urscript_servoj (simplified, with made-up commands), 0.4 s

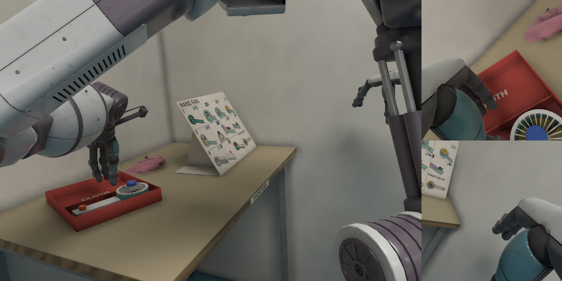R joints -4 32 24 134 43 -60 -2, 512 -396 180, 34 5 -94, 93 15 34, 119, tips 21 -14 152, 30 130 154, 6 130 154. L joints -8 57 9 124 25 -71 57, 495 502 86, 1 0 -100, -88 -48 -1, 43, tips 21 -26 153, 30 -90 155, 6 -90 154. Torso joints 523. Base. Camera -432 378 358, 96 -20 -21, -22 -97 -8
right: servoj([-0.0721, 0.5559, 0.4106, 2.3363, 0.7501, -1.0533, -0.0286])
right: rq_move(0)
right: set_thumb([0.021, -0.014, 0.152])
right: set_index([0.030, 0.130, 0.154])
right: set_middle([0.006, 0.130, 0.154])
left: servoj([-0.1359, 0.9927, 0.1621, 2.1720, 0.4279, -1.2307, 0.9931])
left: rq_move(162)
left: set_thumb([0.021, -0.026, 0.153])
left: set_index([0.030, -0.090, 0.155])
left: set_middle([0.006, -0.090, 0.154])
set_torso([0.523])
set_base([0.000, 0.000, 0.0000])

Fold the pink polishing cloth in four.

right: servoj([-0.0735, 0.5556, 0.4106, 2.3337, 0.7524, -1.0509, -0.0309])
right: set_middle([0.006, 0.130, 0.155])
left: servoj([0.2273, 0.9111, -0.0570, 2.0126, 0.4162, -1.3203, 0.9154])
left: rq_move(161)
set_base([0.000, 0.000, 0.0003])
